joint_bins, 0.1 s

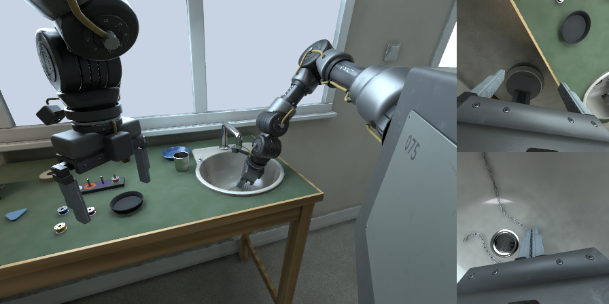R joints -62 122 18 122 -26 -33 -62, 468 -454 725, 46 -9 -88, 23 -95 22, 2. L joints 135 -8 -131 90 -41 44 -168, 510 -5 964, 0 0 -100, 0 -100 0, 110. Torso joints 599. Camera 208 175 1184, 40 -81 -43, -90 -44 1

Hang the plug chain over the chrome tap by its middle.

134 124 127 132 126 132 137 0 129 129 129 130 128 127 129 255 128
